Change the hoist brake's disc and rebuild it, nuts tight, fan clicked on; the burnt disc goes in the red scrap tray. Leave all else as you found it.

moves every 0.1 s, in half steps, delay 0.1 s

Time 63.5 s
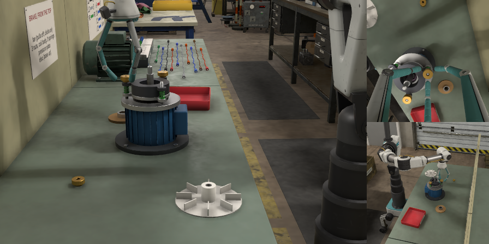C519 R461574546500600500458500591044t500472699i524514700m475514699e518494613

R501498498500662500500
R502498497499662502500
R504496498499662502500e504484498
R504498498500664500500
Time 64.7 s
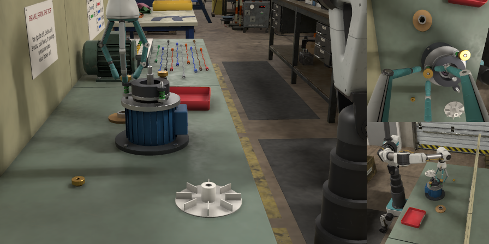C519 R461574546500600500577500436043t500472699i524514700m476514699e520484611

R504496498500662500500
R504498498500662500500i501501500e504476491
R501498498500636500500
R501496498500588500500
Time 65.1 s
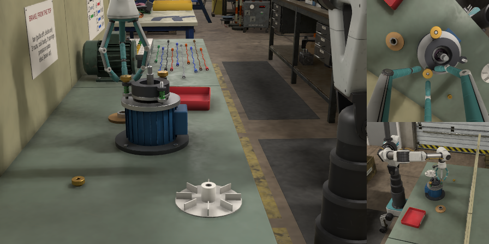C519 R461574546500600500498500400043t500472699i524514700m476514699e520480609

hold
R501498498500516500500
hold
R502498497
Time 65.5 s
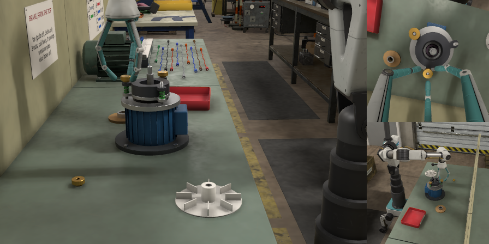C519 R461574546500600500471500404043t500472699i524514700m476514699e521479609

hold
Rt500502500i497499500m501499500
Rt500504500i496497500m503498500
Rt500504500i496497500
Rt500504500i496497500m503498500
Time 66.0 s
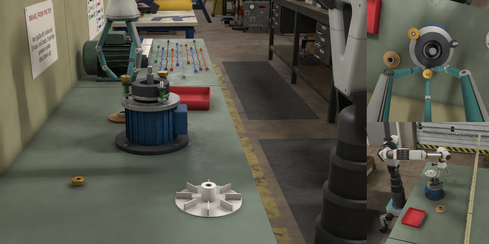C519 R461574546500600500471500404037t500475699i521512700m478513699e521479609

Rt500504500i495498500m503498500
Rt500504500i495498500m503498500
R503498500500492500500t500504500i496498500m503498500
R501498498500450500500t500504500i499500500m503498500
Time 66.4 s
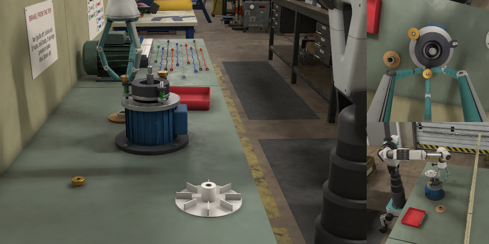C519 R461574546500600500471500404028t500480699i516510700m481511699e521480609

R501498498500402500500t500499500m503498500
R501496498500364500500i500499500m503498501
R502498497500346500500m503498501e496524509
R503498500502340501500t500502500i498498499m501500500
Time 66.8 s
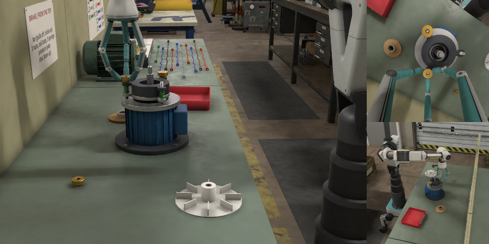C519 R461574546500600500522500402026t500479699i516511700m484509700e520483610

R503498500502338501500t500507498i491494497m507497497
R503498500502338501500t500512496i485490494m514493494
R501496498500336500500t500513496i482488493m518491493
R501496498500336500500e497522508
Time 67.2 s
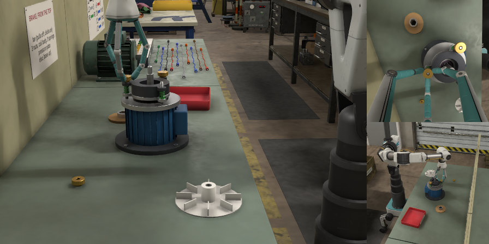C519 R461574546500600500590500456023t500482698i515511699m485508699e519487611

R501496498500336500500
R501496498500338500500
R501496498500338500500i483487493
R501496498500338500500e500516507
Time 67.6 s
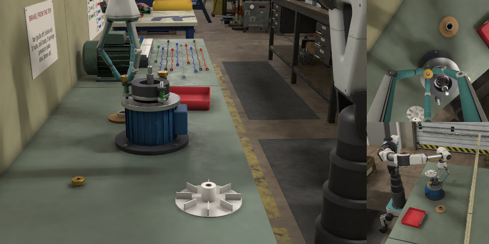C519 R461574546500600500590500543022t500483698i514511699m485508699e519490612

R501496498500338500500
R501496498500336500500
R501496498500336500500
R501496498499336502500e500518507
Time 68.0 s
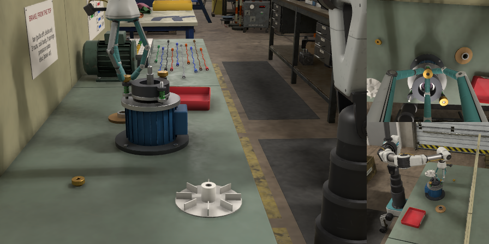C519 R461574546501600500523500597022t500482699i514510699m484507699e518493613

R502496497499338502500i484488493m518493493
R501496496500338500500
R501496496500336500500
R501496496500336500500e499516504
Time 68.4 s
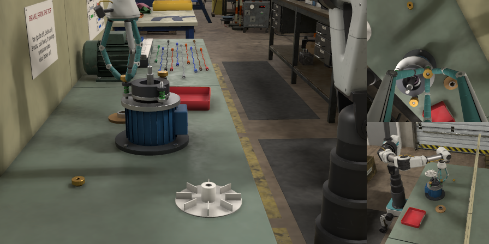C519 R461574546500600500439500579022t500482699i514510699m485507699e518495614

R502496497500336500500
R502496497500338500500
R502496497500346500500e499510502
R502496497500386500500
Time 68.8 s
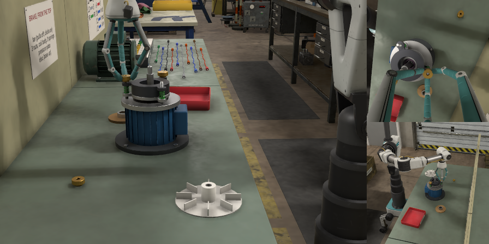C519 R461574546500600500400500501022t500482699i514510699m485507699e518498614

hold
hold
hold
hold
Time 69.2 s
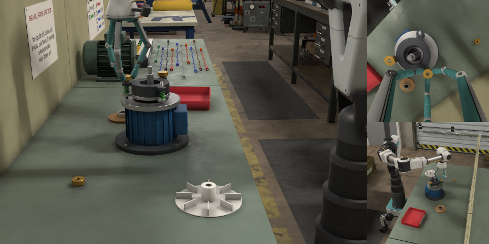C519 R461574546500600500407500463022t500482699i514510699m485507699e518497614

hold
Rt500506498i492494497m509496497
R502496497500508500500t500499500i500500501m501500500
R502496497500548500500i501500500m499500500
R502496497500596500500t500499500i501501500m499501500
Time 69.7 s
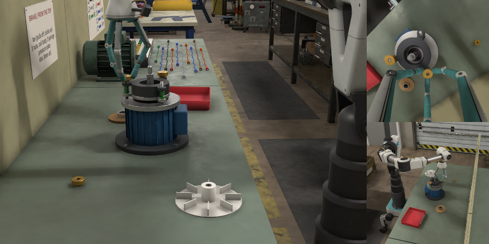C519 R461574546500600500406500465025t500481699i515511700m484508699e518497614

R502498497500636500500t500498500i501501500m499501500
R501498498500654500500t500497500i502502500m498501500e503488500
R503498500502660501500t500492500i508504499m492504499
R503496500502662501500t500494501i508503500m493504500
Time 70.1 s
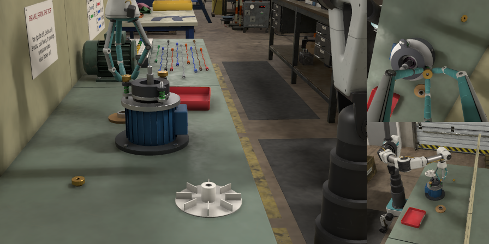C519 R461574546500600500406500535030t500477699i517512700m481510700e518496614

R504498498500662500500
R502498497500662500500t500499500m499501500e503490500
R501498498499664502500
R501496498502664501500e504482498
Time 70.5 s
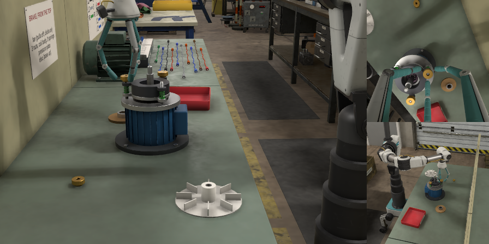C519 R461574546500600500468500595043t500472699i524514700m475514699e518494613

R504498498500664500500
R502496497500662500500
R502498497500662500500e504484498
R502498497500662500500
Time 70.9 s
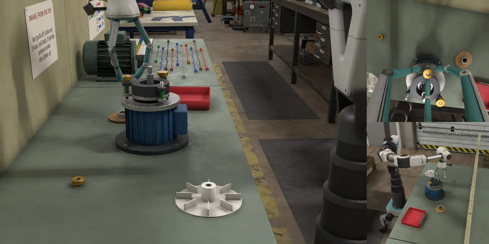C519 R461573546500600500554500584043t500472699i524514700m476514699e519491613

R503498500502662501500
R503496500502664501500e503480495
R501498498502664501500
R501496498500656500500
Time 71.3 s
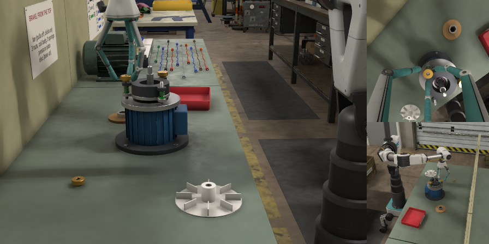C519 R461574546500600500600500510043t500472699i524514700m476514699e519487612

R502498497500612500500
R501498498500564500500
hold
hold
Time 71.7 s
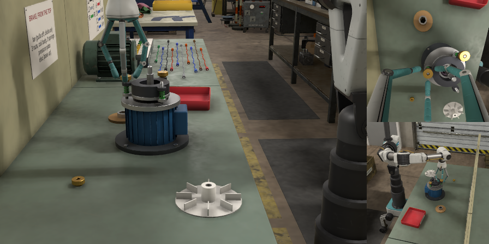C519 R461574546500600500588500453043t500472699i524514700m476514699e519486611

hold
hold
Rt500504500i495497499m504498500
hold
Rt500504500i496497500
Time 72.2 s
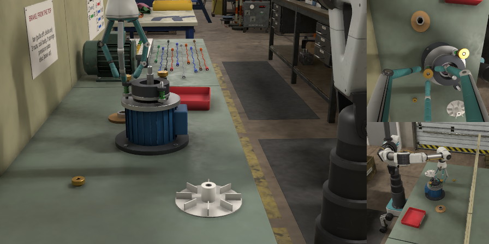C519 R461574546500600500587500451038t500474699i522513699m478513699e519486611

Rt500504500i497498500m503498500
Rt500504500i497498500m503498500
R504498498500492500500t500504500i496498500m503498500
R504498498500450500500t500504500i496498500m503498500
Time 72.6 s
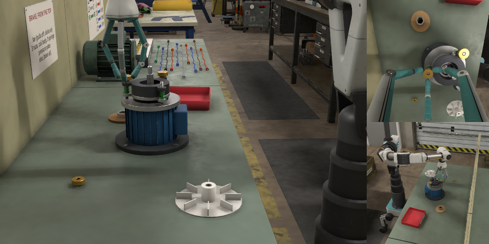C519 R461574546500600500587500451029t500479699i518510699m482510699e519486611

R502498497500402500500t500504500i501500500m503499500e501512508
R501498498500364500500t500499500m503499500
R501498498500348500500m504498500
R504498498500340500500t500504499i494496499m504498499e500520510
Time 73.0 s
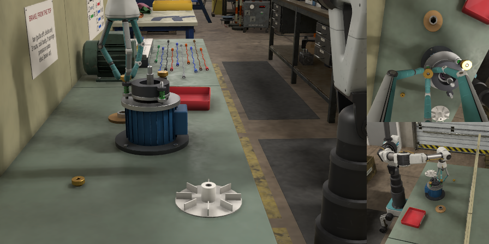C519 R461574546500600500600500500027t500481699i518511700m483509699e519488612

R503496500500338500500t500510497i487493496m511495496
R501496498500338500500t500515495i482489493m517492493
R501496498500338500500m518492493
R501496498500338500500e498520506
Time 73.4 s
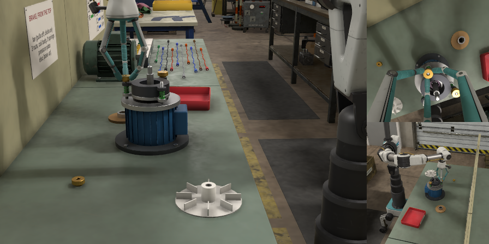C519 R461574546500600500563500578022t500483698i515510699m484507699e518492613

R501496498499336502500
R501494498500336500500
R501494498500336500500e499514504
R501492498500338500500
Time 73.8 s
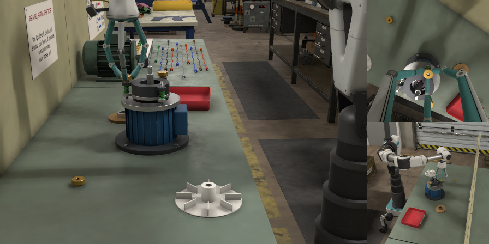C519 R461574546500600500478500598022t500483698i515510699m484507699e518494613

R501492498500338500500
R501492498499338502500e503510507
R500490497500336500500
R500490497500336500500
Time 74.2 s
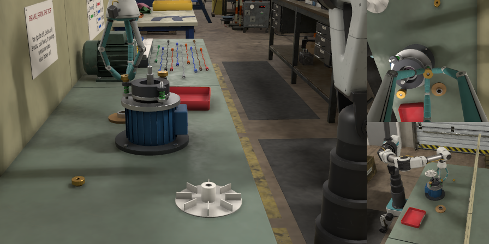C519 R461573546500600500410500544022t500483698i515509699m484507699e518496614

R500488497500344500500
R500488497500386500500
hold
hold
